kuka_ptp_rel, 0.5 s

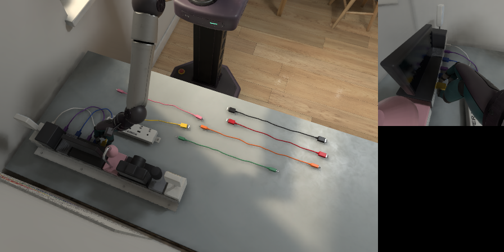R joints 10 74 14 61 97 -49 -19, 754 -150 833, 52 -6 -85, -12 -99 0, 6, tips 10 35 123, 15 65 127, 7 46 62, -10 43 56, -22 42 51. Torso joints 732. Base. Camera 969 315 1797, -39 -17 -90, -37 93 -1

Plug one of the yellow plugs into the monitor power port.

PTP_REL {A1 1.62, A2 -5.27, A3 -0.99, A4 7.45, A5 -3.97, A6 5.15, A7 0.82}
GRIP(12.6)
SET_thumb({thumb_x 4.0, thumb_y -4.7, thumb_z 1.0})
SET_index({index_x -1.0, index_y 1.8, index_z -1.9})
SET_middle({middle_x 0.1, middle_y -3.4, middle_z 9.2})
SET_ring({ring_x 0.2, ring_y -2.5, ring_z 6.2})
SET_little({little_x 0.3, little_y -2.2, little_z 7.1})
SET_base({forward 0.3, left 0.0, turn_left 0.02})
